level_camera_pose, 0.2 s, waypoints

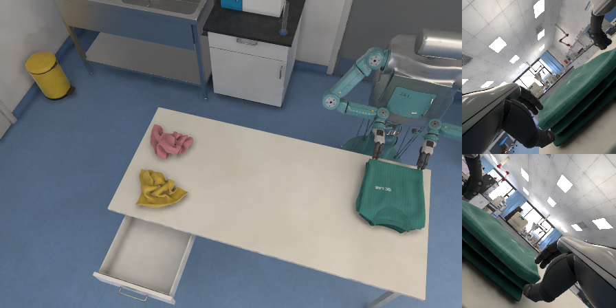R 716 1780 1064, -19 77 -60, -23 -63 -74, 45, tips 15 16 124, 21 77 125, 4 77 125. L 932 1780 998, -24 78 -58, 29 63 72, 45, tips 15 -16 125, 21 -77 125, 4 -77 125. Base. Camera 2678, -3 85 52, 100 3 0
R679945516481577440477437426045t500500500i500500500m500500500 L733945500476578442529563572045t500500500i500500500m500500500 B500500500

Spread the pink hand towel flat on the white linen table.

R679943516484584448475445420045 L733943499479583449531555577046t500501500m500499500
